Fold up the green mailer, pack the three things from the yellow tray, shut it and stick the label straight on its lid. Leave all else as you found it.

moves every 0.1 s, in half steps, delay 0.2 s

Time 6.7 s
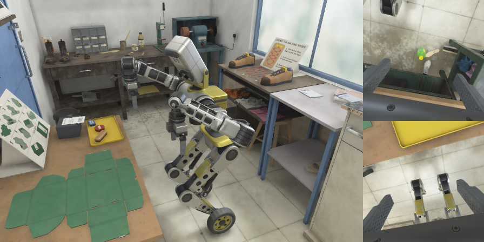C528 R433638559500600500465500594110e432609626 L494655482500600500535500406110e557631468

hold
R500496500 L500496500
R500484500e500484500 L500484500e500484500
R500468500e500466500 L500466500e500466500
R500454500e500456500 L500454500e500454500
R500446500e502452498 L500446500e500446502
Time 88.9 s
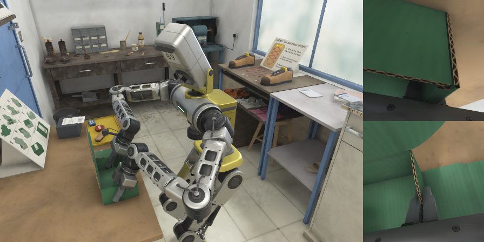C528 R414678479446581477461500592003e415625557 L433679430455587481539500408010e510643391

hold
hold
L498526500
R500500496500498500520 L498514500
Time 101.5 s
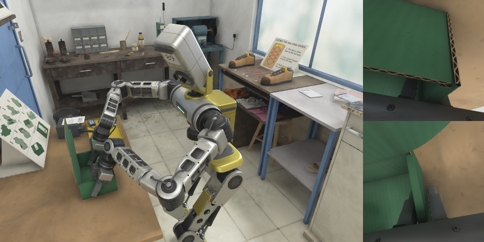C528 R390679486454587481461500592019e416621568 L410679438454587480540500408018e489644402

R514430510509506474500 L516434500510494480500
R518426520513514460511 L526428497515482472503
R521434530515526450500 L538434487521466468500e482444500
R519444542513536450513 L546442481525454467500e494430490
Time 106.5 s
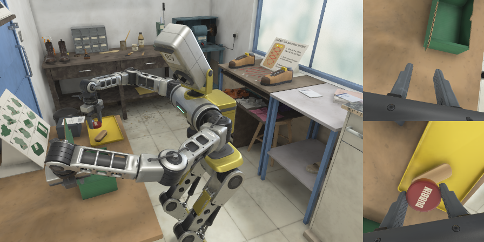C528 R386660538500600501542499591054e425614597 L411640410479585549592500539036e490615397

R533480369500496500500
R535488369e478484390
R539496369e488484390
R539500371498498502500
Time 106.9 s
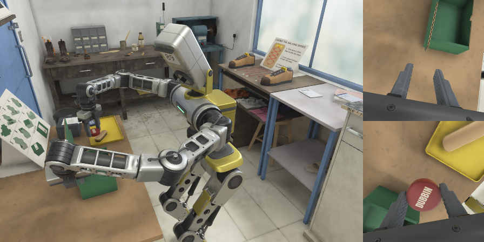C528 R393655510500600501540499592054e417610576 L411640410479585549592500539036e490615397

R539500371
R539500369498498500500
R539502369
R537508375500496500500
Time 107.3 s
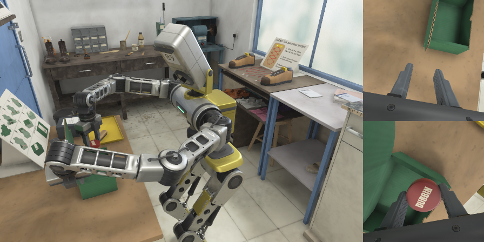C528 R401654482500600501539500592054e416608552 L411640410479585549592500539036e490615397

R534520389
R523554428
R509584466
R500586490
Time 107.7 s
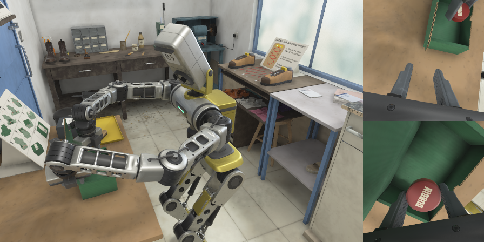C528 R410656456501600501537499593054e425609525 L411640409479585549592500539036e490615397

R498570498
R500556500
R498548502
R498536502
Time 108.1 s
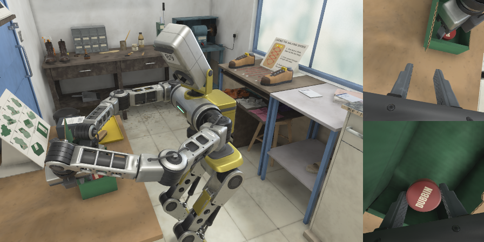C528 R411673451500600501537499593054e426617521 L411640410479585549592500539036e490615397

R500526502
R500512500
hold
hold
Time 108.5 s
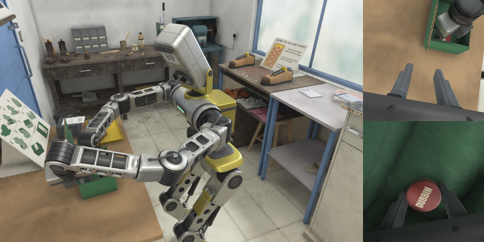C528 R411681451500600500537500593054e426621521 L411640410479585549592500539036e490615397

R500502500500500500515
R500502500500500500509
hold
hold
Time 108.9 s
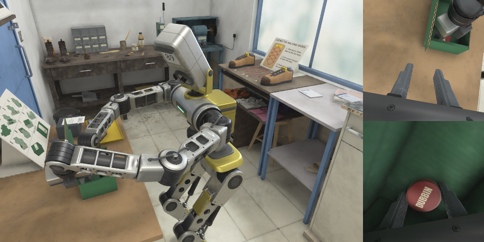C528 R411681451500600500537500593066e426621521 L411640410479585549592500539036e490615397

hold
hold
R500488500
R502470500
R502440502
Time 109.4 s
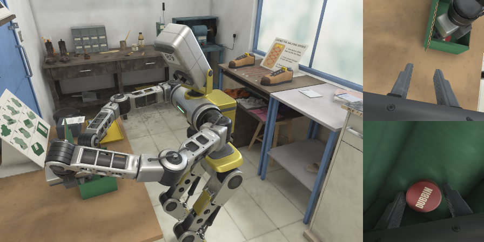C528 R411681451500600500537500593063e426622521 L411640410479585549592500539036e490615397

R504408504
R504396518500504500500
R503404538500510500500
R491432562500524500503
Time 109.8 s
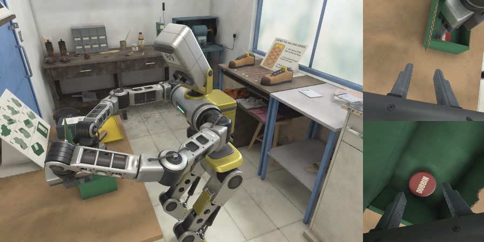C528 R411666452500600500537500593063e425615522 L411640410479585549592500539036e490615397

R478466582500540500500
R466490597500552500500
R462500601500556498500
R462502601500556498500
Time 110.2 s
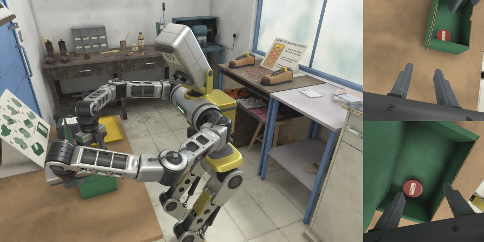C528 R408654466499600500557501582066e421608535 L411640410479585549592500539036e490615397

R464502599502556498500
R462500599502556500504
R462500601500556500500
R462500601500556500500e508494588
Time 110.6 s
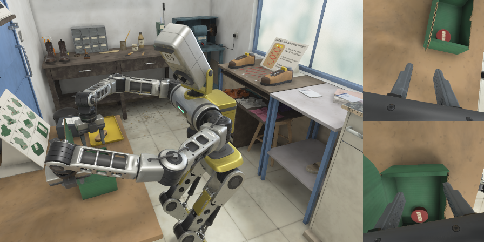C528 R400654488500600500585500552067e416608555 L411640410479585549592500539036e490615397

R462500601502556498500e512496580
R460502599502554500500
R460506603500552500500
R460508605500550500500
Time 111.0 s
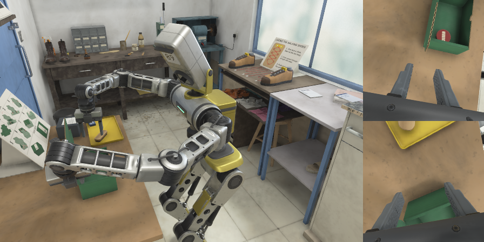C528 R392654509500600500599500513070e417608574 L411640410479585549592500539036e490614397

R458508605500550500500
R458508605502550500500
R458508605502550500500
R458508605500548500500
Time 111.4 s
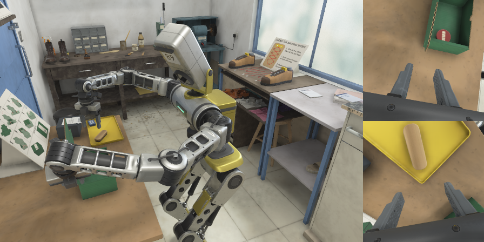C528 R383656532500600500597500475070e422610590 L411640410479585549592500539036e490614397

R458510605500548500500
R458510605500548500500
R458510605502548500500e517500526
R458508603502550500500
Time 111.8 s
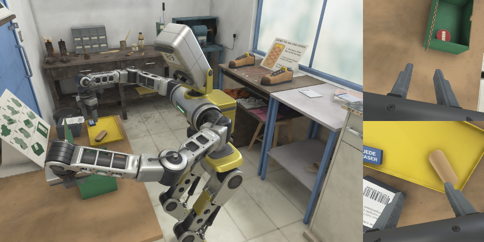C528 R374658554500600500582500443070e427612601 L411640410479585549592500539036e490614397

R458508603500548502500
R464524591500542502500
R473546567500532500500
R483558538502518500500
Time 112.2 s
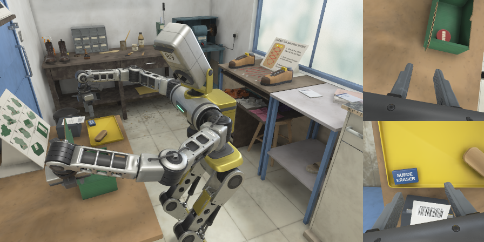C528 R365660576500600500556500417070e431613605 L411640410479585549592500539036e490614397

R492554516
R498538504500502502500
R500518500
R500504498500500500500
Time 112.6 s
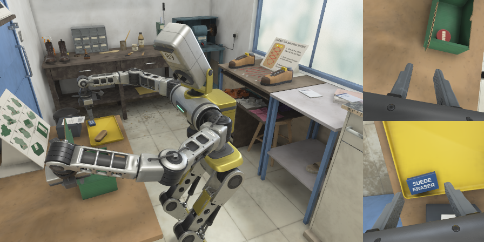C528 R362671583500600500546500411070e431616606 L411640410479585549592500539036e490614397

hold
hold
hold
R500504500
R500510500
